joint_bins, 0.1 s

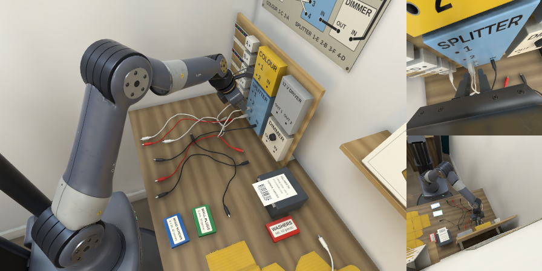R joints -34 43 67 -26 44 48, 628 296 145, 56 1 -83, 1 -100 0, 20. Torso joints 429. Base. Camera 267 -258 719, 24 61 -76, 94 -33 2

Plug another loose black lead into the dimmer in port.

132 117 144 127 121 126 47 128 128 128 128
